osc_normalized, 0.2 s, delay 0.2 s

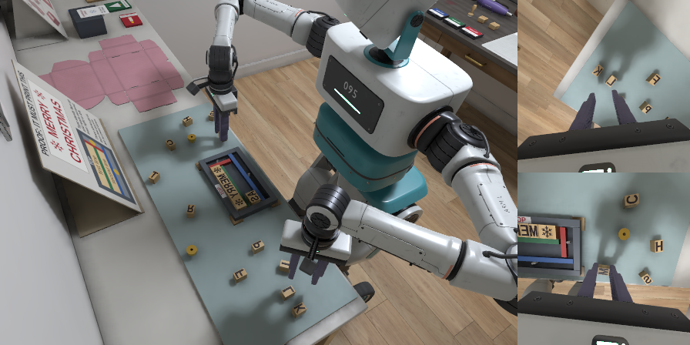R 362 -261 848, 0 0 -100, -3 -100 0, 27. L 393 257 875, 0 0 -100, 76 -65 0, 40. Base. Camera 692 503 1626, -35 -56 -75, -88 47 7

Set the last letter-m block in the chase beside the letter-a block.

[0.023, 0.208, 0.036, 0.001, -0.009, -0.363, 0.64, 0.000, 0.000, 0.000, 0.000, 0.000, 0.000, 0.36, 0.000, 0.000, 0.000]
